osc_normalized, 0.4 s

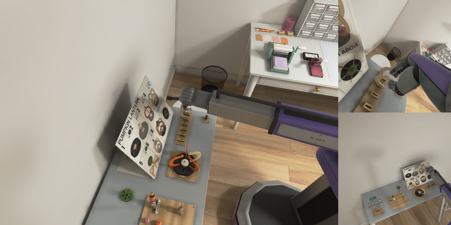R 653 -444 129, 0 0 -100, -28 -96 0, 15, tips 15 32 122, 24 62 123, 7 62 123, -9 31 79, -18 32 70. Base. Camera 803 346 1070, -5 -62 -78, -100 7 1

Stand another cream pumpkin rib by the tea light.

[-0.002, -0.009, -0.087, 0.009, 0.005, -0.003, 0.67, 0.000, 0.000, 0.000, 0.000, 0.000, 0.000, 0.000, 0.000, 0.000, 0.000, 0.000, 0.000, 0.000, 0.000, 0.000, 0.000, 0.000, 0.000]
